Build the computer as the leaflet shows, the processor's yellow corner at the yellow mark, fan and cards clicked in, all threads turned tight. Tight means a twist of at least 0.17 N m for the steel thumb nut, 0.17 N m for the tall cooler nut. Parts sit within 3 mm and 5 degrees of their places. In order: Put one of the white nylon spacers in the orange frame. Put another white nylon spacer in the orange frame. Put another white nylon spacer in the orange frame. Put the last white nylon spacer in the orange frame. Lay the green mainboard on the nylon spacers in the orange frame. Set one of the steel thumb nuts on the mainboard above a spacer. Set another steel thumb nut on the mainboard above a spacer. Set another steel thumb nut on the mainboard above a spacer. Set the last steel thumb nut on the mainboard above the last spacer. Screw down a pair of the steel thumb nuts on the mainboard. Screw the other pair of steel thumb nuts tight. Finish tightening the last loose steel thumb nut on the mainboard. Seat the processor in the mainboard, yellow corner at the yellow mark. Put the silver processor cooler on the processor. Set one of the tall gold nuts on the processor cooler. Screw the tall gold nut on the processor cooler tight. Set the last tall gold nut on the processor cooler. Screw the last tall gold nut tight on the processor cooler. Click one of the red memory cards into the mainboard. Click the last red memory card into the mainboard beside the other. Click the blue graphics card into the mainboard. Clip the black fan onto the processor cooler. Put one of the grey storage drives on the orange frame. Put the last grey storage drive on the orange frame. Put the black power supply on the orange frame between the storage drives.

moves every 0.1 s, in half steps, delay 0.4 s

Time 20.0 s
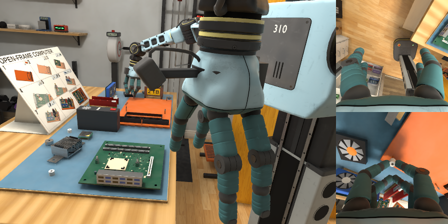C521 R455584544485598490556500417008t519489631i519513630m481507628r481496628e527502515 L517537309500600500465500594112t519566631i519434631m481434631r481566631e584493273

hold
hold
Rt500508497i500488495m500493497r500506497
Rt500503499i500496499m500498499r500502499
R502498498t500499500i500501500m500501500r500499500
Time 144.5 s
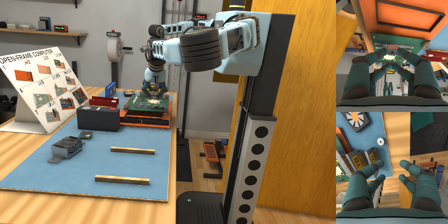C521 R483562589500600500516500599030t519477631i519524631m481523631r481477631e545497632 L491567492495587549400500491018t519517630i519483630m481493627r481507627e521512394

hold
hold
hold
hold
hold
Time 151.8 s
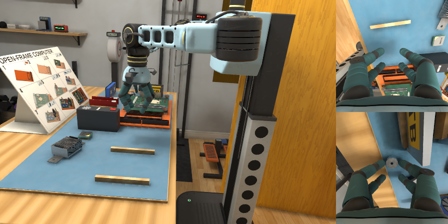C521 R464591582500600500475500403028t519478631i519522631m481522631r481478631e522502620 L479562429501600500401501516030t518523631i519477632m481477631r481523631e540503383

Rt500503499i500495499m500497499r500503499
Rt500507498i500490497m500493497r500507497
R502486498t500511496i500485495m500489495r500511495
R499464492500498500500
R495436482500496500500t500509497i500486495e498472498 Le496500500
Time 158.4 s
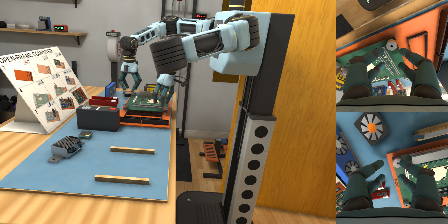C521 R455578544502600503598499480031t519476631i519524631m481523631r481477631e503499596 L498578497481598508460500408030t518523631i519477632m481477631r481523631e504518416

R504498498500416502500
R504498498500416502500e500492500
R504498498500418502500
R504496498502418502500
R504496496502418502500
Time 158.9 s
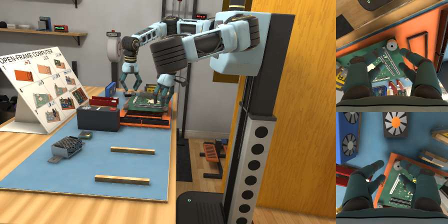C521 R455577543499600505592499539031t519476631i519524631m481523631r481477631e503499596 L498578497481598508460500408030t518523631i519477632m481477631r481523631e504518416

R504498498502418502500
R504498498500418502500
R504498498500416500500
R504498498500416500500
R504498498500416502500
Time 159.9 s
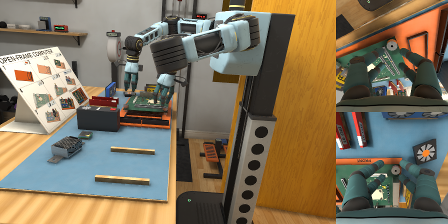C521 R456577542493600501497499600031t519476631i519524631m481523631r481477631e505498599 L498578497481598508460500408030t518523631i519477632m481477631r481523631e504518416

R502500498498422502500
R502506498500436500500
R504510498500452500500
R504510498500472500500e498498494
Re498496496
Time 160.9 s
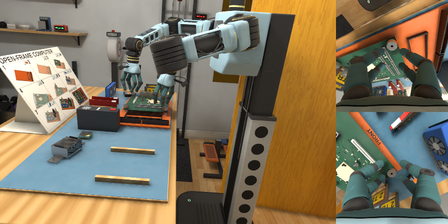C521 R456578541495600493422500562031t519476631i519524631m481523631r481477631e506500601 L498578497481598508460500408030t518523631i519477632m481477631r481523631e504518416

hold
R502498498
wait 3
R502508500500506500500 L502508500
R502518502500514500500 L504518500
R502524502500520500500 L504524500
R500524502500520500500t500505500i500495500m500495500r500504500 L504524500t500494500i500506500m500505500r500495500
R500518502500516502500t500510500 L502518498
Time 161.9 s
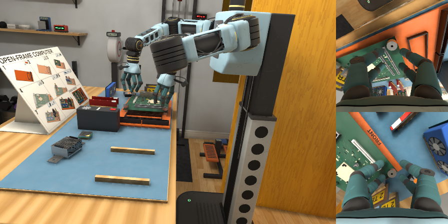C521 R456578541495600493422500562031t519476631i519524631m481523631r481477631e506500601 L498578497481598508460500408030t518523631i519477632m481477631r481523631e504518416

R500512502500510502500t500504500i500495500m500495500r500504500 L502514500t500494499i500506499m500505500r500495500
R502506500500508500500t500504500i500494500m500495500r500504500 L502508500500504500500t500499499i500506499m500505500r500495500
R502502502500512500500t500503500i500495500m500495500r500504500 L504504502500512500500i500502499m500505500r500495500
R500500502500532500500t500501500i500498500m500499500r500500501 L504502504500532500500t500497499i500504499m500502499r500498499
R498500506500554500500t500502499i500496498m500495498r500505498 L506500506500558500500t500493498i500508497m500506497r500494497
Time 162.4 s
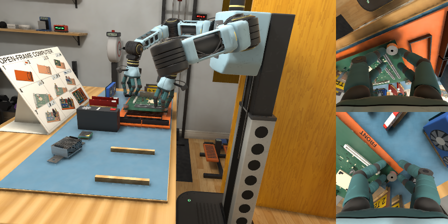C521 R456583541494600494430500571021t519483631i519520631m481520631r481480631e505502600 L498582496481598508460500408022t518519632i519481632m481480631r481520631e504520416

R497500510500586500500t500504498i500492496m500490496r500510496 L511500507500594500500t500490497i500513495m500509496r500491496
R497500514500614500500t500506497i500489495m500486495r500513495 L515500509500624500500t500490497i500514495m500509496r500491496
R499498518500632502500m500487495 L519498509502642500500
R501498520500640502500i500495498 L520498505502650500500m500503499r500497499
R505498520500642500500t500501500e496496494 L522498500502652500500
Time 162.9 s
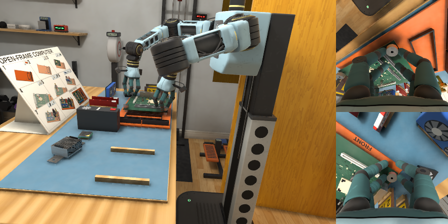C521 R455583542493600495442500582014t519485631i519515631m481518631r481481631e505502600 L498583497483598511446500416020t518519631i519482631m481485630r481515630e504520416

R509498519500640500500e496494494 L522498496500650500500
R511498515500626500500 L518498495500634500500
R511498511502598500500 L514498493500606500500t500493498i500511496m500501500r500499500
R506498504502538500500t500497501i500504501m500492497r500508497 L506498496500542500500t500498499i500504499
R500498496502474500500t500492502i500511503m500499499r500501499 L498498498500476500500t500501500i500499500m500499500r500501500e502496496
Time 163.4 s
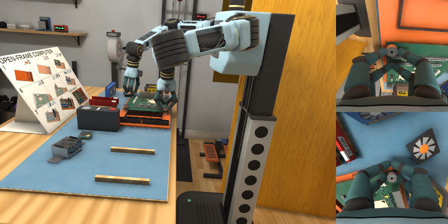C521 R455584546492600503538501593000t519491628i519505627m481517631r481482631e505502600 L502583499502598521400500508019t518517631i519482631m481493627r481507627e504514413

R493498488500414500500t500488502i500515504m500504500r500497500 L490500501500414500500t500503500i500497500m500497500r500503500
R493498482500376500500t500490502i500513503m500505500r500496500 L486500503500376500500t500504500i500497500m500496500r500504500
R494498478500354500500i500508502m500505500 L484500501500356500500t500502500
R498500478500348500500i500504501m500502500 L482498499500348502500t500501500m500493502r500507502
R502500478500346500500 L484498495502346502500m500492503r500508503
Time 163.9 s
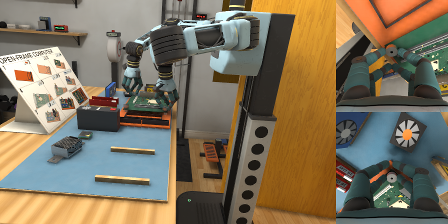C521 R456584548494600506568500573009t519486630i519511628m481518631r481481631e505501600 L504583499510598518411500546022t518519631i519480631m481492627r481508627e503512415

R507498479498348500500t500505500i500496500m500496500r500504500e498500498 L485498491502348502500t500496500i500506499m500498503r500502503
R511498481498364500500 L489498489502364502500m500500502r500500502e497526516
R511498487498394502500t500505500m500496500 L493500490502394500500t500496500i500506500m500502501
R506498494498458502500t500505500i500496500m500496500r500504500 L498500496500458500500t501500500i500502499m500499500r500501500
R500498504500524500500m500501500r500504500 L504500502500524500500t500496499i500506498m500504499r500496499
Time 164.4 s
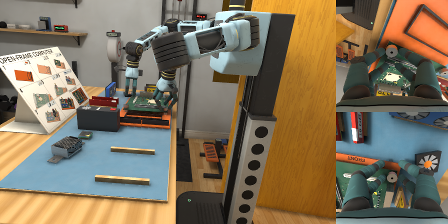C521 R455584543492600498473500596027t519478631i519521631m481522631r481478631e505502600 L500583498489598517414500448027t518521631i519478631m481484629r481516629e505516413

R495498510500586500500t500501500i500499500m500498500r500501500 L511500507500586500500t500493497i500511496m500509496r500491496
R493500517500624500500t500503498i500495498m500493498r500506498 L515500509500624500500t500491497i500513496m500511496r500489496
R495500520500644500500t500505497i500491496m500488496r500511496 L519498509500644500500
R500500522500652500500t500506497i500490496m500487495r500513495 L521498507500652500500t500492497i500513495m500505498r500495498
R506498522500654500500e496494496 L522498500500654500500
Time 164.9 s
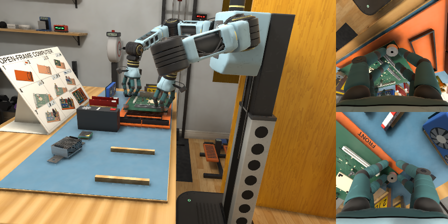C521 R456583542493600494436500577013t519486631i519515631m481519631r481482631e505502600 L498583497483598512442500418021t519519631i519482631m481486630r481514630e504519415

R509498519500652500500 L522498496500652500500t500494498i500510497m500503499r500497499
R511498517502636500500t500498501i500502501m500492497r500509497 L518498495502636500500t500498500i500503499m500501500r500499500
R511498513502612500500t500491502i500510503m500499499r500502499 L514498493502612500500t500501500i500499500m500499500r500501500
R509498507502572500500t500488503i500515504m500504500r500497500 L510498493502574500500t500503500i500497500m500497500r500503500e491486515
Rt500489502i500513503m500504500r500496500 Lt500504500i500497500m500496500r500504500e495490508
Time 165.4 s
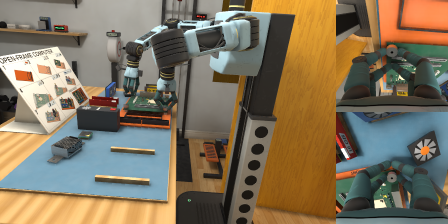C521 R455584546492600502533501594000t519491628i519506627m481517631r481482631e505502600 L502583499501598520400500507019t518518630i519482631m481493628r481507628e504514413

R504498500500514500500t500494501m500504500
Rm500502500 Lt501500500i500499500m500494501r500506501
Lt500499500m500492502r500508502
Ri500501500 Lm500491502r500509502
R500500498500482500500 L500500502498484500500t499500500m500493502r500507502
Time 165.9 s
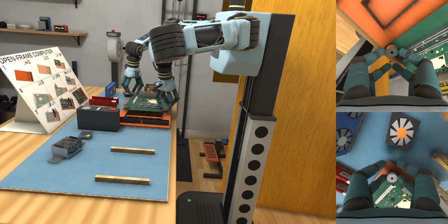C521 R456584548495600507582500558023t519479631i519519631m481521631r481479631e505502600 L505583498513598517423500564026t518521631i519479631m481490628r481510628e503510415

R498500496500454500500 L498500504498456500500
R495500492500418500500 L494500504498420500500t500501500m500497501r500503501
R493498486500386500500 L488498505500386500500
R495498482500362500500 L486498503500364502500
R496498478500352502500e498498498 L484500499500352502500
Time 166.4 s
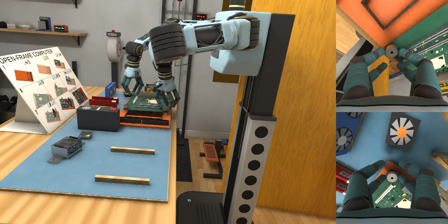C521 R456584548495600507579500561027t519478631i519521631m481522631r481478631e505501600 L505583498513598517421500561026t518521631i519478631m481481630r481519630e503510415

R500498478500346502500 L484500495500346502500
R504498478500346502500 L483498493502344502500
R509498481500356500500t500505500i500496500m500496500r500505500 L487498491502356502500t500496500i500505500m500504500r500496500e497526516
R511500483500376500500 L489498491502374502500
Ri500496500 Lt500496500i500505500m500505500r500496500
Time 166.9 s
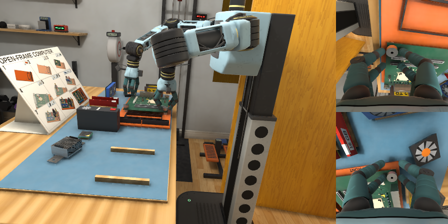C521 R455584545492600501505500600027t519478631i519522631m481522631r481478631e505502600 L501583499496598519402500480027t518522631i519478631m481479631r481521631e504513413

R502498498498490500500t500504500i500496500m500496500r500505500 L500500500500490500500t500501500i500501500m500504500r500496500
R497498508498556500500t500501500i500499500m500499500r500502500 L508500505500558500500t500499500i500503499m500502500r500498500
R493498515500608500500t500503499i500495498m500494498r500506498 L513500509500608500500t500495498i500508497m500505498r500494498
R495498518500636500500t500505497i500491496m500489496r500511495e496494494 L517498509500636500500t500491497i500513495m500510496r500490496
R497498520500650500500t500506498i500489496m500487496r500513495e496492494 L519498507500648500500t500491497i500514495m500510496r500490496
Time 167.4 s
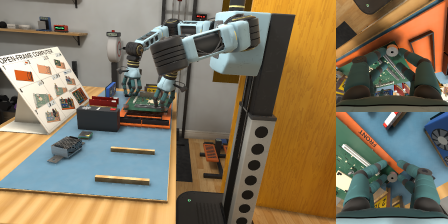C521 R456584541494600494428499570019t519483631i519518631m481520631r481482631e505502600 L498583497482598510451499413022t518519631i519481632m481483631r481518631e504519416

R502498522500654500500t500505498i500492497m500488496e496492496 L520498505500654500500t500491498m500508497r500492497
R508498524500656500500 L520498501500654500500
R511498519502644500500t500501500 L520498497500644498500r500498499
R513498515502626500500 L518498495500626498500
R509498509502576500500t500499500i500501500m500490496r500511496 L512498497t500496499i500507498m500501500r500499500
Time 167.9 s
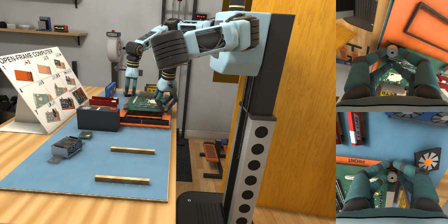C521 R455584545492600500500500600003t519489629i519508628m481518631r481483631e505502600 L501583499494598519403500475018t519518630i519483631m481492628r481508628e504515414

R504498502500510500500t500494501i500507502m500496498r500505498 L504498500502510500500t500500499i500501500m500499500r500499500
R498498494500442500500t500489502i500513504m500502500r500498500 L496500504500442502500t500502500i500498500m500498500r500502500
R493498488500392500500t500489502i500514504m500504500r500496500 L488500505500392502500t500504500i500496500m500496500r500504500e507506487
R495498482500364500500t500493502m500504501r500496500 L484500503500364500500
R496498478500350500500i500506501r500497500e500498500 L482498499502352500500
